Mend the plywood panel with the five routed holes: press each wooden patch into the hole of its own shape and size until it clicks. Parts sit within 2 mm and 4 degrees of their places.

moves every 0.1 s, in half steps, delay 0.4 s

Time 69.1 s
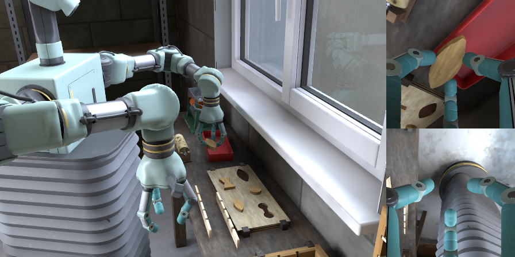C524 R482620408500600500401500510049t500467647i528516647m472516647e425552367 L513657570500600500518500598039t500525646i526485646m476486646e472590627

L555508399500508500500
L556516421500508500500
L555520443498506498500
L545522473
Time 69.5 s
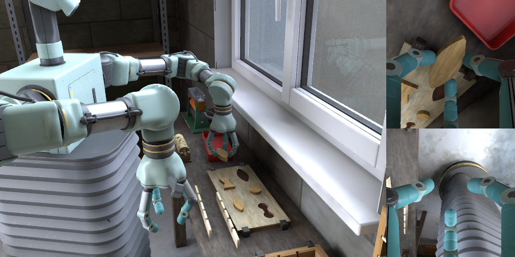C524 R482620408500600500401500510049t500467647i528516647m472516647e425552367 L523658549500600500524500597039t500525646i526485646m476486646e488593611

L534520491498502498500
L520512501
hold
hold
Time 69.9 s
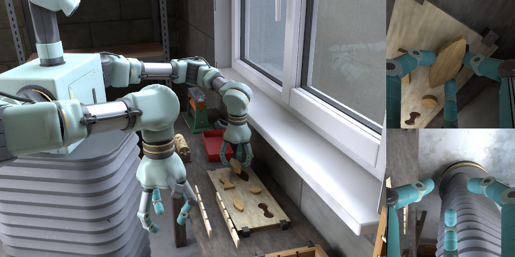C524 R482620408500600500401500510049t500467647i528516647m472516647e425552367 L533660534500600500529500596039t500525646i526485646m476486646e498595594

hold
hold
Li489507496m508501497
L496498504
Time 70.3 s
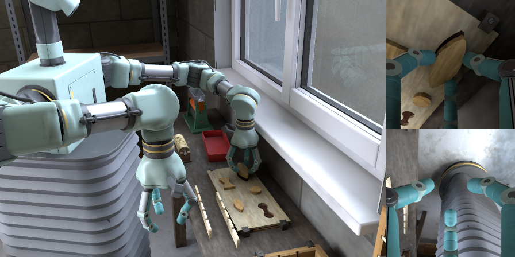C524 R482620408500600500401500510049t500467647i528516647m472516647e425552367 L538663532500600499530501595039t500525646i526485646m476486646e499596591

hold
hold
L498498502
hold
L498498502502500500500
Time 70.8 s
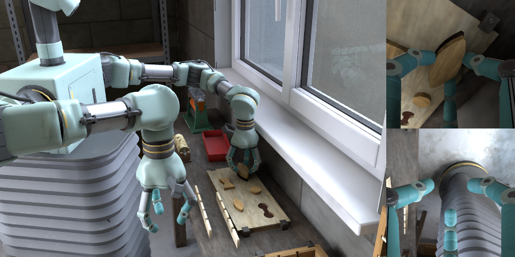C524 R482620408500600500401500510049t500467647i528516647m472516647e425552367 L538663532500600499530501595039t500525646i526485646m477486645e499596591

hold
L498498500
L498502502500496502500
L498506502500494502500
L498510502
L498512502
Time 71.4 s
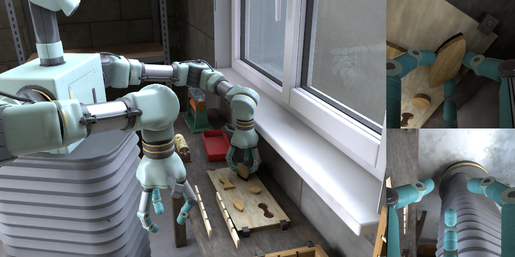C524 R482620408500600500401500510049t500467647i528516647m472516647e425552367 L538663533500600500530500595039t500525646i526485646m477486645e499596591

L498512502t501494498m507502499
L498508502
hold
hold
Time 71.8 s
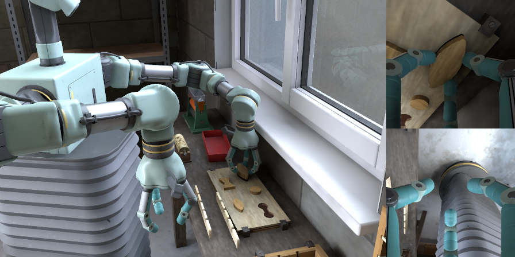C524 R482620408500600500401500510049t500467647i528516647m472516647e425552367 L538665533499600500527500596039t500525646i526485646m477486645e499597591

hold
hold
L498500502t500497499i494504498m504501499
Lt500501500i499500500m501500500
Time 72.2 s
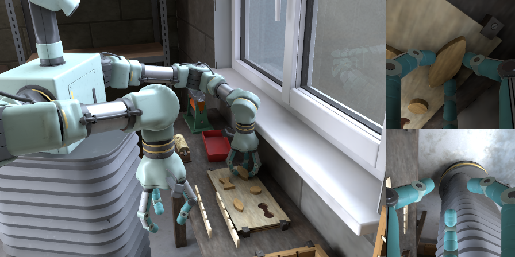C524 R482620408500600500401500510049t500467647i528516647m472516647e425552367 L538667533499600500527500596039t500525646i526485646m476485646e499598591

Lt500502500i501499500m499499500
Lt500503500i502499500m497498500
L498496502t500504500i503498500m496498500
L498494502t500507500i505497500m495497500
L498484500t500506500i504498500m495498500
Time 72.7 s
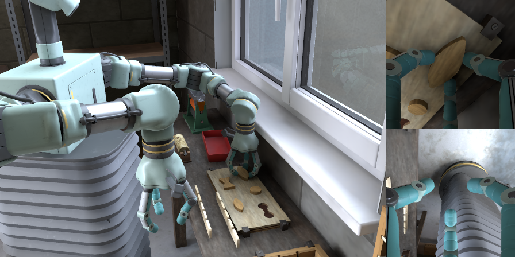C524 R482620408500600500401500510049t500467647i528516647m472516647e425552367 L538667533499600500527500596041t500526646i527484646m476485646e499598591

L496476502t500505500i501500500
L484474510
L472480519
L461490527
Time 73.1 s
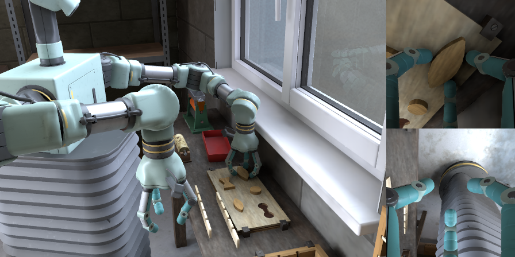C524 R482620408500600500401500510049t500467647i528516647m472516647e425552367 L538667533499600500527500596052t500532646i531482646m471483646e499598591

L459500529
L469512521
L482520510
L494524502
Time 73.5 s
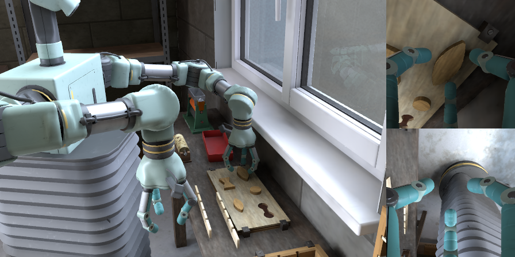C524 R482620408500600500401500510049t500467647i528516647m472516647e425552367 L535663535500600500527500596056t500536646i531482646m469482646e498596593

L496526502
L496526504
Lt500500501m499499503
Lm498498504
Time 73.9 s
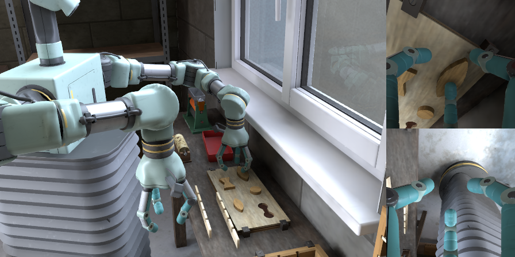C524 R482620408500600500401500510049t500467647i528516647m472516647e425552367 L531665538500600500527500596055t500536646i531482646m469482646e495597598

hold
Lm497497505
L492518506t500498500i498501500m498499504
L492502506t500495499i496502499m501500502
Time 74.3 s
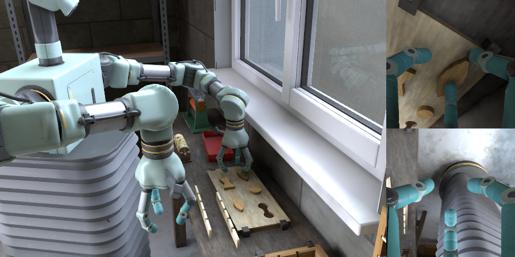C524 R482620408500600500401500510049t500467647i528516647m472516647e425552367 L531666537502600498527501596054t500536647i531482646m471483644e495598599

L492482508t500492498i491505498m505503500
L490456514t500501500i500500501m500499502
L485434524502498502500i502498501m499499501
L469434553t500504501e477454551
L452450585502496500500i502499500
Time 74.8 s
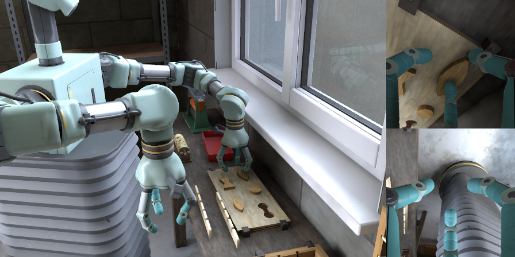C524 R482620408500600500401500510049t500467647i528516647m472516647e425552367 L531665537502600498527501596052t500534647i530483646m471483645e495598599

L443470608500496500500
L439484616500496500500
L439494616500496502500
L439498616500496502500
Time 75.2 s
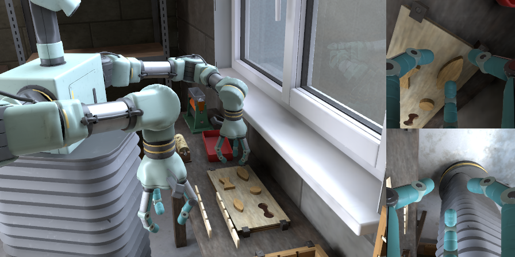C524 R482620408500600500401500510049t500467647i528516647m472516647e425552367 L528657542500600500527500596051t500534647i529483647m471483647e493592603

L439498614500496502500
L437498616500496500500
L437498614500496500500
L437498616502496500500
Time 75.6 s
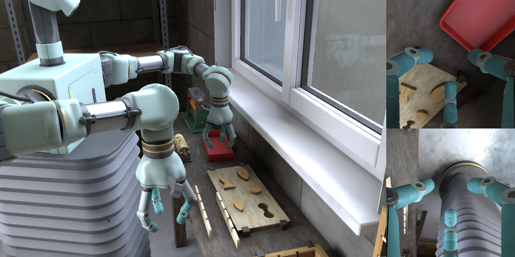C524 R482620408500600500401500510049t500467647i528516647m472516647e425552367 L518653562500600500524500597052t500534647i529483647m471483647e480588621

L439498614502496500500
L439498614500496500500
L439498614500494500500
L439498616
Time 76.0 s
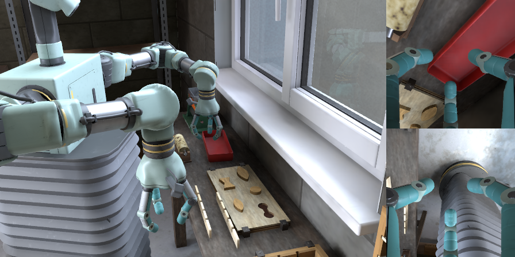C524 R482620408500600500401500510049t500467647i528516647m472516647e425552367 L507653582500600500522500598052t500534647i530483647m471483647e461586635

L439496616502496500500
L437498614500496500500e400482515
L439496614500496500500e404486509
L439498614500496500500
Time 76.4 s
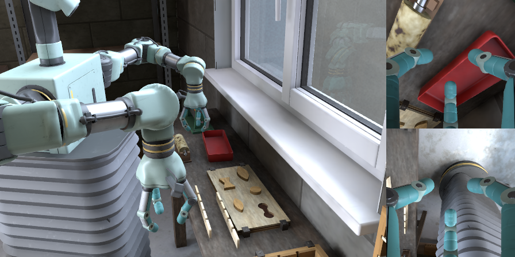C524 R482620408500600500401500510049t500467647i528516647m472516647e425552367 L496653603500600500519500598052t500534647i530483647m471483647e440582644

L439498614502496500500
L437500614502494500500
L439506612
L443516606500496500500
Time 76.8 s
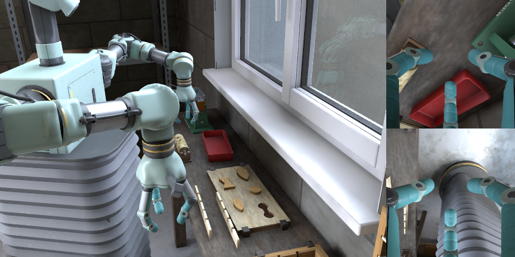C524 R482620408500600500401500510049t500467647i528516647m472516647e425552367 L485653624500600500516500599052t500534647i530483647m471483647e421578647

L452530585e472502497
L464542565500496500500e486510498
Re502494504 L479544537e500516500
L490538518e506516502
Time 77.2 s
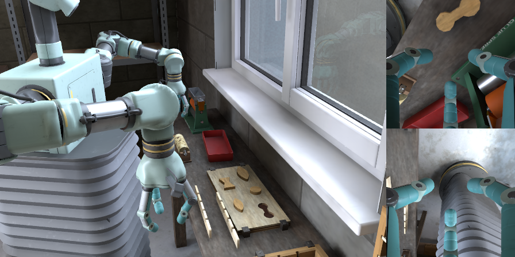C524 R482620408500600500401500510049t500467647i528516647m472516647e425552367 L475653645500600500513500599052t500534647i530483647m471483647e407575647

L498522502e508510502
L498510500502500500500
hold
hold
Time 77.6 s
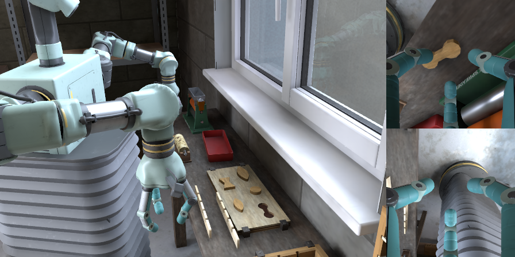C524 R482620408500600500401500510049t500467647i528516647m472516647e425552367 L468661658500600499511500599052t500534647i530483647m471483647e403576646

hold
L498496498
hold
L498496496
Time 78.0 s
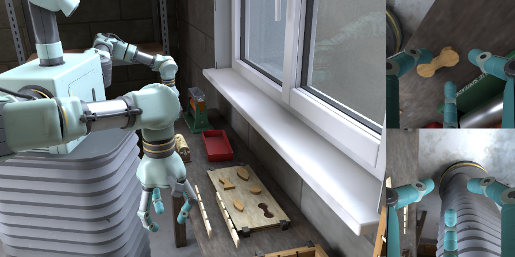C524 R482620408500600500401500510049t500467647i528516647m472516647e425551367 L468664659500600500511500599052t500534647i530483647m471483647e404577646

L498496496
L498496496
hold
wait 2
L498508498t500495500i496502500m504503500
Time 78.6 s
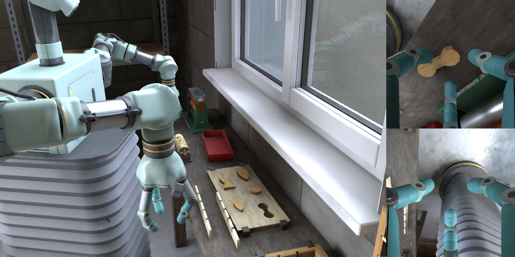C524 R482620408500600500401500510049t500467647i528516647m472516647e425551367 L467664658500600500511500599052t500534647i530483647m471483647e404577646

L498518498
L498526498t500495500i496502500m504503500
L500524500t500495500i496502500m505503500
L498520500t500495500i496502500m505502500
L498514498t500495500i496502500m505502500
L498506498t500495500i496503500m505503500
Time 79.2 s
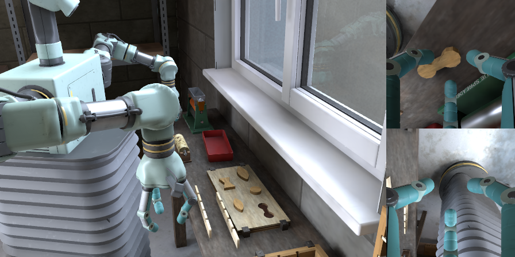C524 R482620408500600500401500510049t500467647i528516647m472516647e425551367 L467665658500600500511500599046t500530647i527484647m473485647e404577646

Lt500495500i496503500m504503500
Lt500495500i496503500m505503500
Lt500495500i496502500m505503500
Lt500497498i497502498m504502498
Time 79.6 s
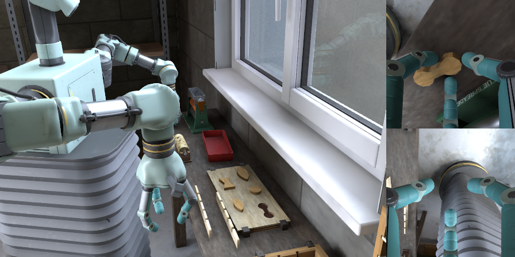C524 R482620408500600500401500510049t500467647i528516647m472516647e425551367 L467670658500600500511500599035t500524647i523487647m478487647e406578647

Lt500492496i490506495m510506494
Lt500487493i483509491m516510490
L498494498t500486494i482510491m518510490
L498474498t500487494m517510491
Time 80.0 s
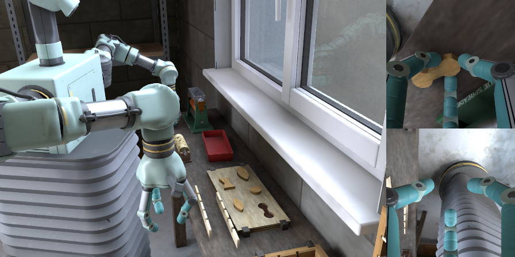C524 R482620408500600500401500510049t500467647i528516647m472516647e425551367 L468670658500600500511500599026t500520647i520489647m482490648e406578647

L500450494
L509428476500498500500
L521418451500496500500e492484498
L534430421500494500500e512496502
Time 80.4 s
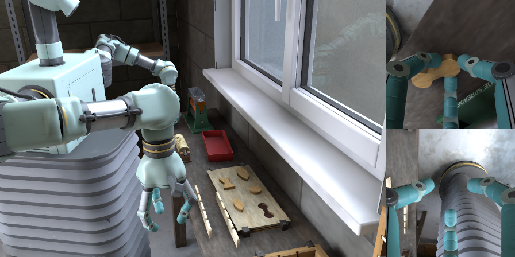C524 R482620408500600500401500510049t500467647i528516647m472516647e425551367 L468670658500600500511500599023t500518646i519490646m483490646e406578647

L543450401500494500500
L551472387498494500500
L551488383498494500500
L551494381500492500500
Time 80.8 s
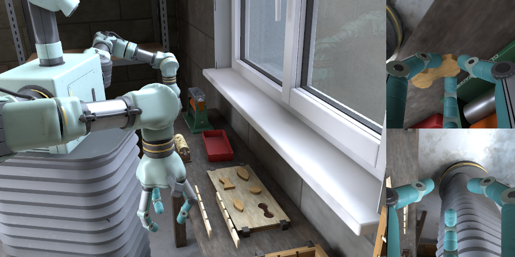C524 R482620408500600500401500510049t500467647i528516647m472516647e425551367 L470658653500600500510500600023t500518646i519490646m483490646e404575646

L551496379500492500500
L553498379500494500500
L553498381498494500500
L553498381498494500500
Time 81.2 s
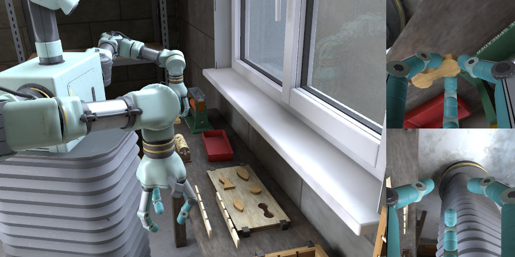C524 R482620408500600500401500510049t500467647i528516647m472516647e426551367 L479653633500600500506500600023t500518646i519490646m483490646e411576647

L551496381498494500500
L551496381500494498500
L551496381500494498500
L551498381500494500500
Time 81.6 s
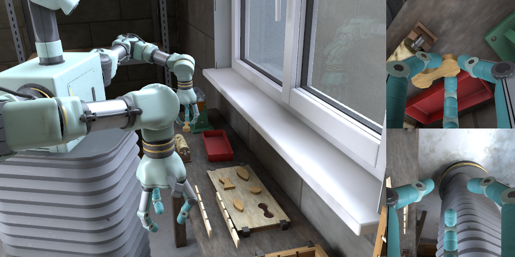C524 R482620408500600500401500510049t500467647i528516647m472516647e426551367 L489653611500600500502500600023t500518646i519490646m483490646e427579647

L553498381498494500500
L553498381498494500500
L553498381500494498500
L551496381500494498500e612514413
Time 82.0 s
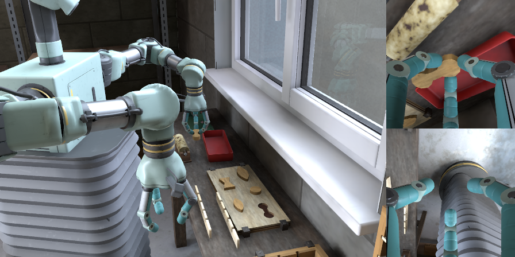C524 R482620408500600500401500510049t500467647i528516647m472516647e425551367 L499653590500600500498500600023t500518646i519490646m483490646e448583641

L551496381500494498500
L551496383500492500500
L553496383
L553498383498494500500
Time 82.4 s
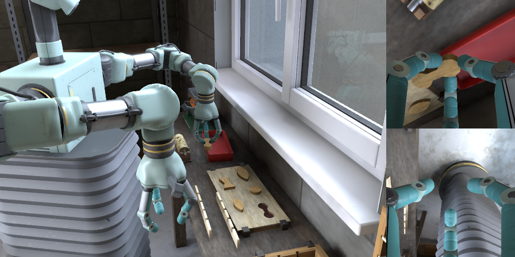C524 R482620408500600500401500510049t500467647i528516647m472516647e425551367 L509653568500600500494500600023t500518646i519490646m483490646e469587630

L551498383498494498500
L551498383498492498500
L551496383500494498500i482509491m517509491
L551496381500494500500
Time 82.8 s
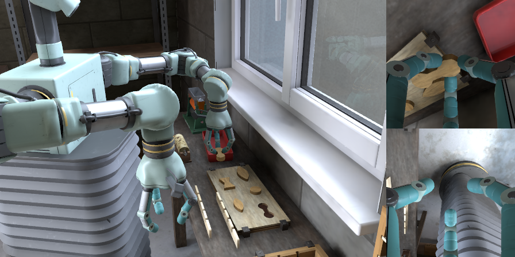C524 R482620408500600500401500510049t500467647i528516647m472516647e425551367 L518653547500600500490500599023t500518646i519490646m483490646e487589613

L551496383500494500500
L551498383500494498500
L553498385498494498500
L551504385498494498500
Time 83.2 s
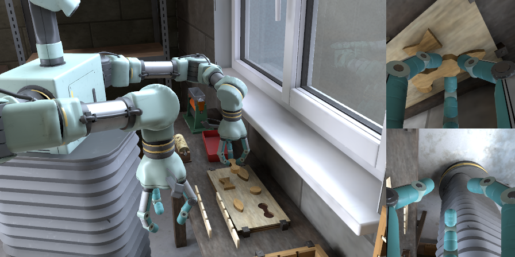C524 R482620408500600500401500510049t500467647i528516647m472516647e425551367 L528653525500600500486500599023t500518646i518490646m483490646e499591593

L549512391498494498500
L540526409500494498500
L530538431
L519542459
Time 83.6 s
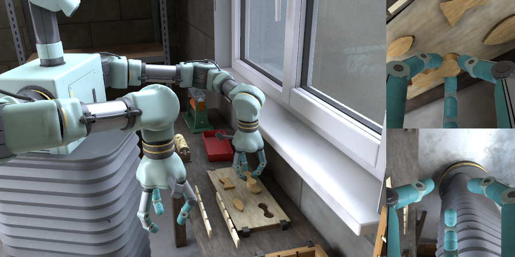C524 R482620408500600500401500510049t500467647i528516647m472516647e425551367 L538653504500600500482500598023t500518646i518490646m483490646e506591570

L510540482498498498500
L502526498
L498510502
hold
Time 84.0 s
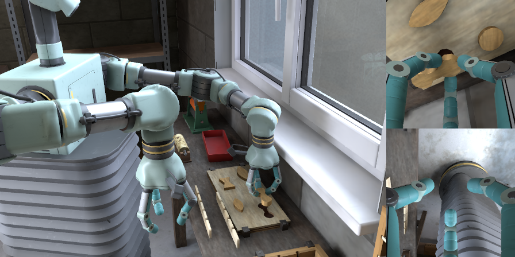C524 R482620408500600500401500510049t500467647i528516647m472516647e425551367 L545659487500600500479500598023t500518646i518490646m483490646e506593548

hold
hold
hold
hold
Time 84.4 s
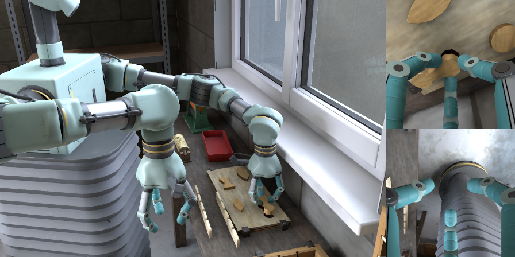C524 R482620408500600500401500510049t500467647i528516647m472516647e425551367 L546663486500600500478500598023t500518646i518490646m483490646e505597544

L498498504
L496498506
L496498506
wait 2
L498500504
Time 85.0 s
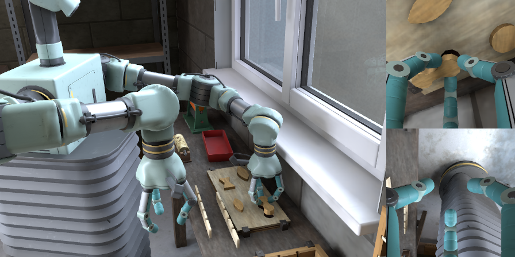C524 R482620408500600500401500510049t500467647i528516647m472516647e425551367 L546663486500600500478500598023t500518646i518490646m483490646e505597544

L498504504500498500500
L498510504
L498512502
L498512502
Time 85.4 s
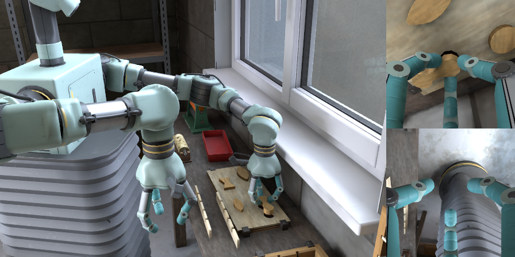C524 R482620408500600500401500510049t500467647i528516647m472516647e425551367 L546663486500600500478500598023t500518646i518490646m483490646e506597545

L498510502
hold
hold
hold
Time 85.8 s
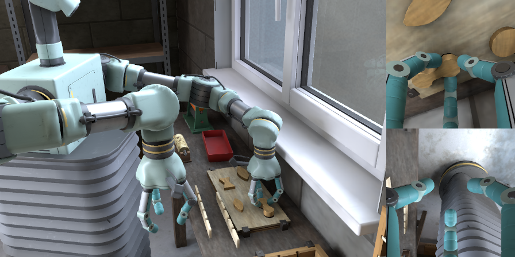C524 R482620408500600500401500510049t500467647i528516647m472516647e425551367 L546666487500600500477500597023t500518646i518490646m483490646e505598544

hold
hold
Lt500494498i490505496m509505496
L498500502t500501500i499500500m501500500
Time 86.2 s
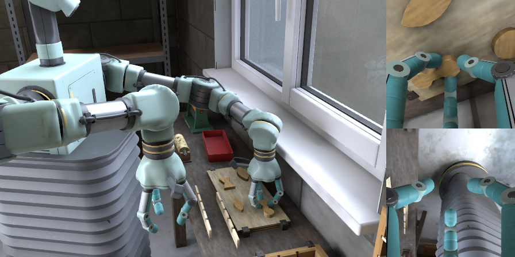C524 R482620408500600500401500510049t500467647i528516647m472516647e425551367 L546667486500600500477500597023t500518646i518489646m483490646e505599544

Lt500502500i501499500m499499500
L498498502t500503500i502499500m498499500
Lt500503500i503498500m497498500
L496494502t500506500i505497500m495497500
L496484502i505497500m494497500
L496474502t500504500m496498500
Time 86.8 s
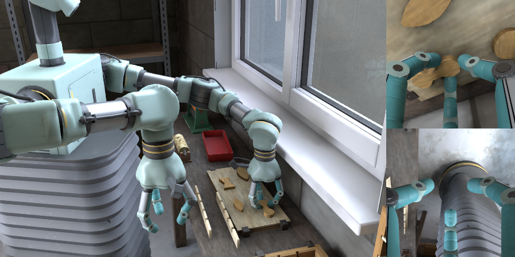C524 R482620408500600500401500510049t500467647i528516647m472516647e425551367 L546667486500600500477500597026t500520646i520489647m482489647e505599544

L490472496i501500500
L480480489i499501500
L471492481
L469500479
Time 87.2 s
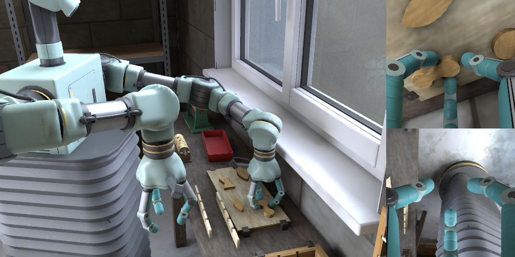C524 R482620408500600500401500510049t500467647i528516647m472516647e425551367 L546667486500600500477500597037t500525646i524486646m477487647e505599544

L478512485
L488520494
L496524500
L496526504m500500501
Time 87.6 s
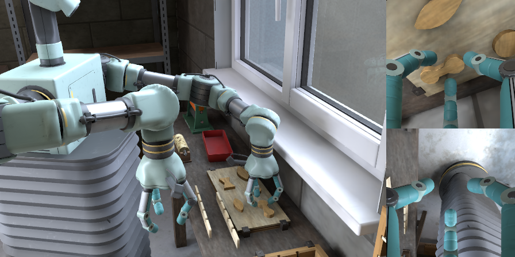C524 R482620408500600500401500510049t500467647i528516647m472516647e425551367 L544663484500600500477500597040t500527646i524486646m476486647e505597544

L494524504
Lm499498503
hold
L492522506m498497504
